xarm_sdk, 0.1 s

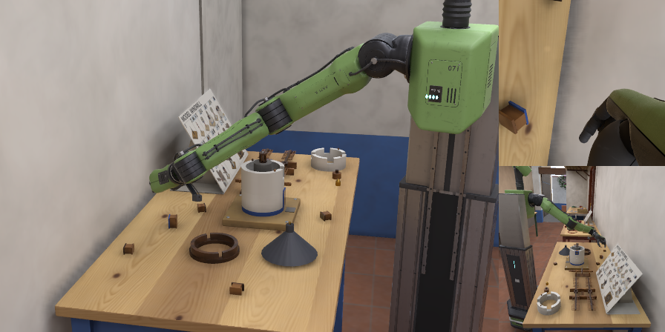R 195 -743 934, -85 -30 -43, 42 -88 -22, 26, tips 15 18 125, 15 75 125, 6 43 74, -10 40 66. Base. Camera 1703 291 1643, -84 -43 -34, -45 89 0
arm.set_servo_cartesian([194.8, -743.3, 933.7, -152.5, 61.2, 50.1])
arm.set_gripper_position(229)
arm.move_thumb(15.2, 18.3, 124.7)
arm.move_index(15.4, 75.0, 125.3)
arm.move_middle(6.0, 43.2, 74.1)
arm.move_ring(-9.8, 39.9, 66.0)
base.move(0.0, 0.0, 0.0)

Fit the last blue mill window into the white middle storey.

arm.set_servo_cartesian([195.3, -743.2, 933.6, -152.5, 61.2, 50.1])
arm.set_gripper_position(228)
arm.move_thumb(15.1, 18.4, 124.7)
arm.move_middle(5.7, 43.2, 73.3)
arm.move_ring(-9.8, 39.9, 66.1)
base.move(-0.2, 0.0, 0.0)
